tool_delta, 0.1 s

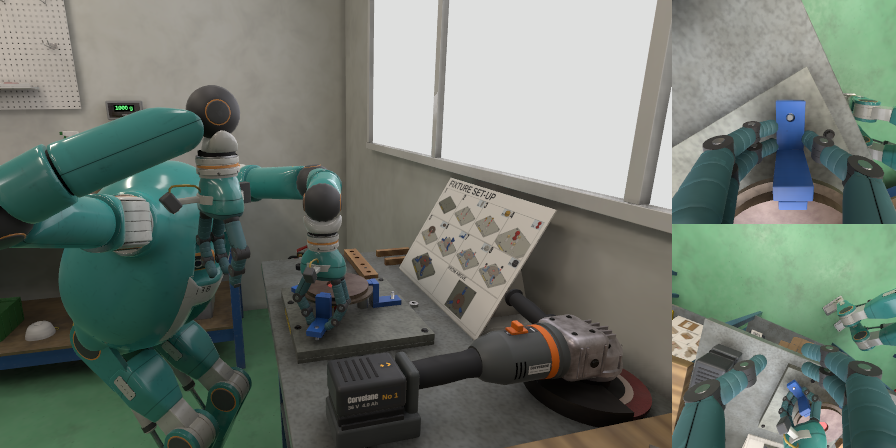R -170 235 601, 0 100 0, -64 0 77, 37, tips 0 -28 145, 12 27 146, -12 27 146. L -30 399 753, -1 100 -5, -94 1 34, 24, tips 0 28 145, 12 -14 146, -12 -13 147. Base. Camera 455, 0 26 97, 100 1 0

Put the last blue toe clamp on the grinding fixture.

R500500500500500500499t500501500i500500500m500499500 L498500512500500500485t500474490i500518492m500522489 B500500500
